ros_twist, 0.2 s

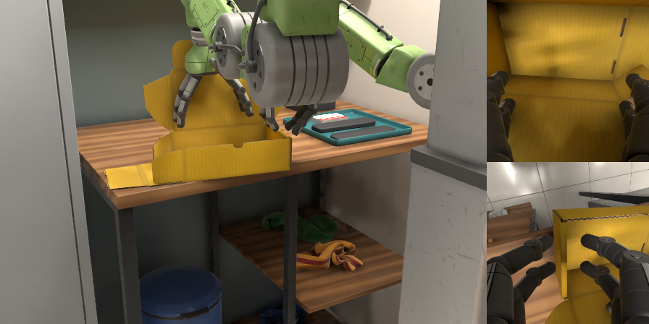R 476 -23 889, 7 24 -97, 13 96 25, 30, tips 19 -24 147, 18 23 146, -18 23 147, -18 -23 146. L 558 99 910, 6 -8 -99, 16 98 -7, 126, tips 19 74 147, 18 -74 146, -18 -74 146, -18 74 147. Base. Camera -496 560 1183, 85 -43 -32, -45 -89 -1

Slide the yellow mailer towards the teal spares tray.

right_twist: {linear: {x: 0.008, y: 0.007, z: -0.002}, angular: {x: -0.52, y: -0.01, z: -0.04}}
right_gripper: {position: 0.031}
right_thumb: {thumb_x: 0.000, thumb_y: 0.000, thumb_z: 0.000}
right_index: {index_x: 0.000, index_y: 0.000, index_z: 0.000}
right_middle: {middle_x: 0.000, middle_y: 0.000, middle_z: 0.000}
right_ring: {ring_x: 0.000, ring_y: 0.000, ring_z: 0.000}
left_twist: {linear: {x: -0.002, y: 0.001, z: 0.001}, angular: {x: 0.00, y: 0.00, z: 0.00}}
left_gripper: {position: 0.126}
left_thumb: {thumb_x: 0.000, thumb_y: 0.000, thumb_z: 0.000}
left_index: {index_x: 0.000, index_y: 0.000, index_z: 0.000}
left_middle: {middle_x: 0.000, middle_y: 0.000, middle_z: 0.000}
left_ring: {ring_x: 0.000, ring_y: 0.000, ring_z: 0.000}
cmd_vel: {linear: {x: 0.000, y: 0.000}, angular: {z: 0.00}}
